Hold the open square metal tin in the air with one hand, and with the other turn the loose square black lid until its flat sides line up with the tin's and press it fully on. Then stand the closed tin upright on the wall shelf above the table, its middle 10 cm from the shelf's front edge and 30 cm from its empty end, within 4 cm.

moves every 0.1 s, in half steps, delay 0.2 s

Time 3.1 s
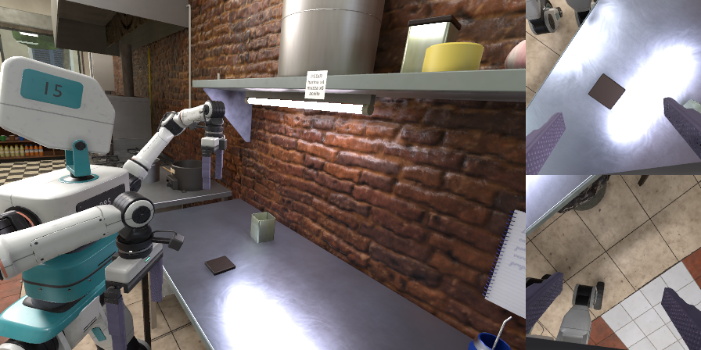C515 R441622375500600500486500401128e389566322 L458577494500600500514500599128e406530545

hold
R501500503 L500500500497498501500
R502502507501498498500 L502502501494496500500e505512512
R503504516501496496500 L508504502487490500500e509524524
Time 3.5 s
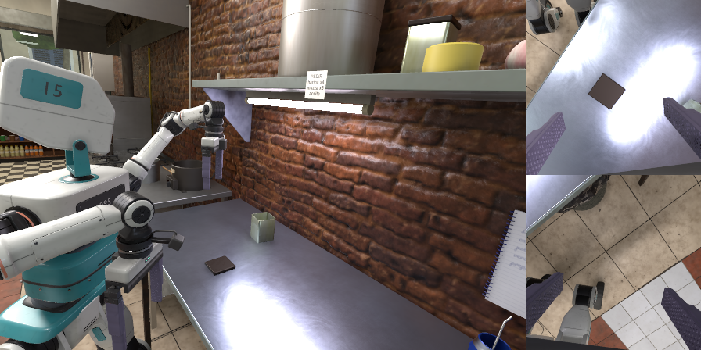C515 R441622375500600500486500401128e389566322 L458577494500600499514501599128e407530545

R505504525501496496500 L509506505482486503500e509528532
R509504532502494494500 L513506506475482505500e502532539
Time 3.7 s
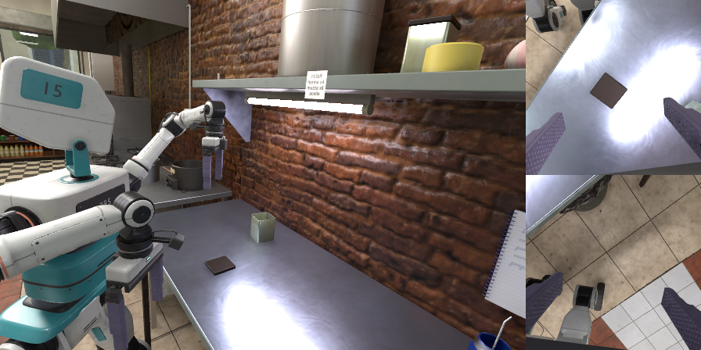C515 R441623376501600501487501401128e389566322 L459578494500600495511505599128e407532548

R511506539502492492500 L517506506469476505500e502546547
R511508545502490492500 L518508508465472505500e499556554
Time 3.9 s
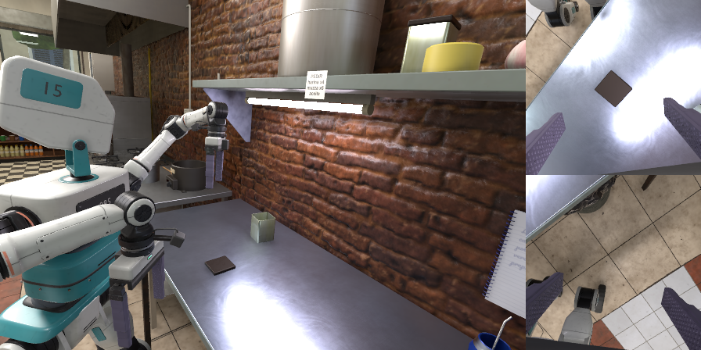C515 R442623380503600501489502401128e391566323 L460578495499599486504514599128e408536552

R513508550501490492500 L522508509461470504500e488556557
R513508552501490490500 L522508509459468504500e480554555
